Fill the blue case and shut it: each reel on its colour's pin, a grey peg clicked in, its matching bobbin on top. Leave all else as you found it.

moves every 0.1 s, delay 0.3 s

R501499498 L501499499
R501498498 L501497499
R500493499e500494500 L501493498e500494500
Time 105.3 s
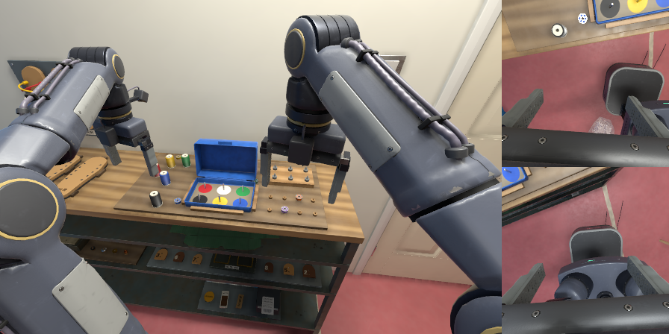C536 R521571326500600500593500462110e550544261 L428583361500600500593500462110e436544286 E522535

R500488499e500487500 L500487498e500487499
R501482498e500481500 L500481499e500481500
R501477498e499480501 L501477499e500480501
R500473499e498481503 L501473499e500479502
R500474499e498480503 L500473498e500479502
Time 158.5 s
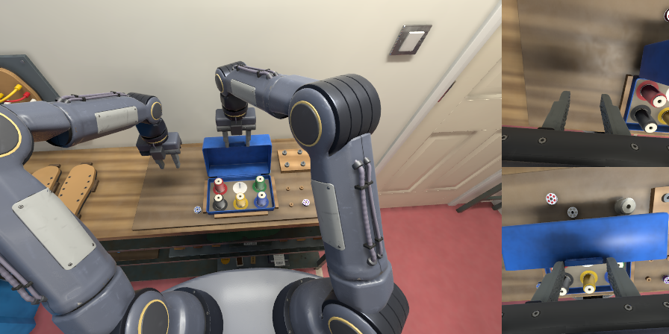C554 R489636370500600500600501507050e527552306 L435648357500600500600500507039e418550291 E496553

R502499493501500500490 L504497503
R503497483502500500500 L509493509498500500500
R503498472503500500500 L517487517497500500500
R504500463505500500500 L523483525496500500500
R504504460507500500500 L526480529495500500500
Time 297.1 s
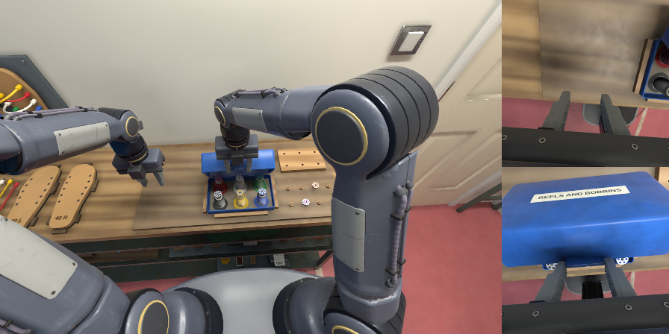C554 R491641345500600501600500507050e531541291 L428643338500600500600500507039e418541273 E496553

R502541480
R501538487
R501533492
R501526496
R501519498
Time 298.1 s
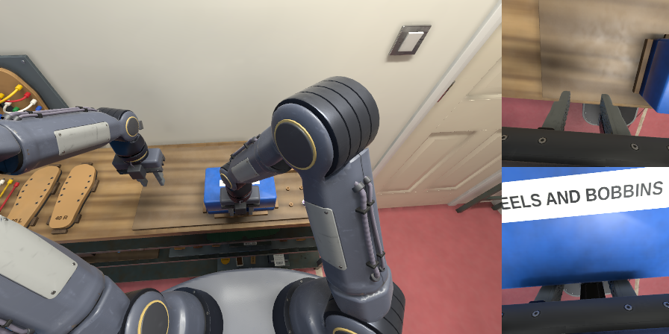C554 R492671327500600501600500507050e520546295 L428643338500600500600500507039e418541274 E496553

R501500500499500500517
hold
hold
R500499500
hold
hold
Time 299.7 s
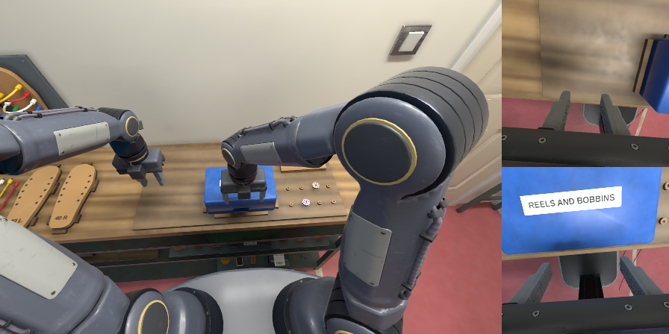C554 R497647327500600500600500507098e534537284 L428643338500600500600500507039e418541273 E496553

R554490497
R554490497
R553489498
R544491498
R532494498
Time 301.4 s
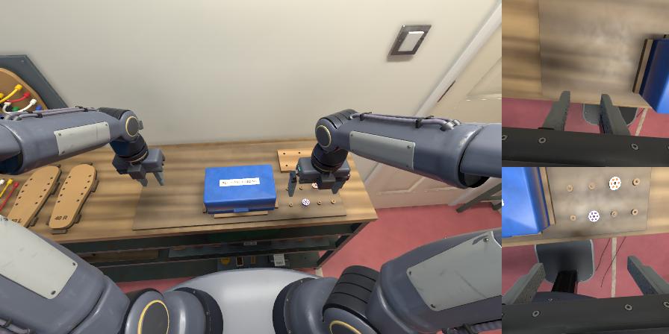C554 R542636326500600500600500507110e570534266 L428643338500600500600500507039e418541273 E496553

hold
hold
hold
hold
hold
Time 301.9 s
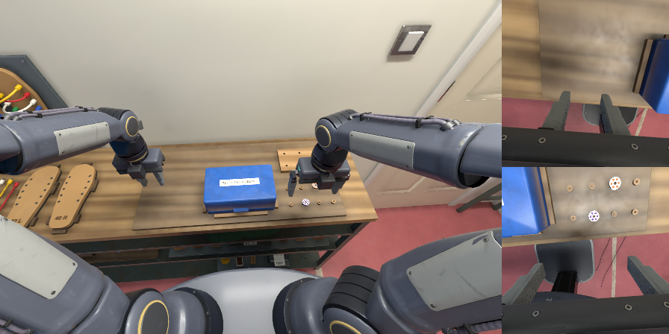C554 R542636326500600500600500507110e570534266 L428643338500600500600500507039e418541273 E496553

hold
hold
hold
hold
hold
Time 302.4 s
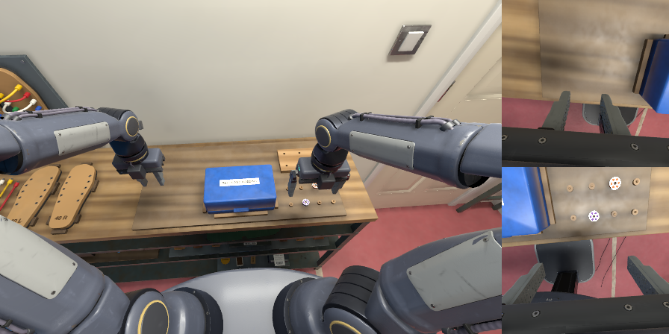C554 R542636326500600500600500507110e570534266 L428643338500600500600500507039e418541273 E496553

done
